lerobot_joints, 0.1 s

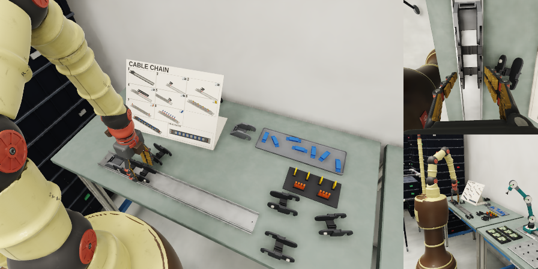R joints -27 8 46 110 0 16 117, 380 179 46, 0 0 -100, 100 0 0, 74. Torso joints 313. Base. Camera 37 -313 824, 56 35 -75, 45 -89 -8
{"j1.pos": -27.1, "j2.pos": 8.2, "j3.pos": 46.1, "j4.pos": 110.1, "j5.pos": -0.2, "j6.pos": 15.7, "j7.pos": 117.5, "grip.pos": 56, "t1.pos": 312.8, "forward.pos": 0.0, "left.pos": 0.0, "turn_left.pos": 0.0}

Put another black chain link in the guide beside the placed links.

{"j1.pos": -24.3, "j2.pos": 4.2, "j3.pos": 44.5, "j4.pos": 113.0, "j5.pos": -1.5, "j6.pos": 18.2, "j7.pos": 115.9, "grip.pos": 61, "t1.pos": 312.9, "forward.pos": 0.0, "left.pos": 0.0, "turn_left.pos": 0.0}
